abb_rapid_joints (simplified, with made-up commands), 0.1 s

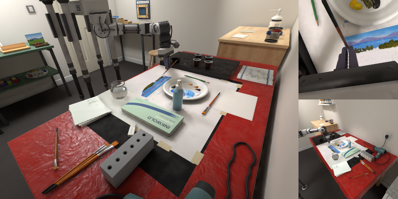R joints -61 85 83 105 98 92 133, 761 81 72, 15 0 -99, 8 -100 2, 5. Torso joints 527. Base. Camera 1239 -641 417, -55 61 -56, 76 64 -4
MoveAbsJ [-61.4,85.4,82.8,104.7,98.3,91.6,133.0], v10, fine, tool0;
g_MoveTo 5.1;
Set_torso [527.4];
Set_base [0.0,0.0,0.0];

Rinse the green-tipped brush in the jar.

MoveAbsJ [-60.8,85.3,83.0,103.7,98.4,91.4,133.5], v40, fine, tool0;
g_MoveTo 0.0;
Set_base [0.2,0.0,0.0];
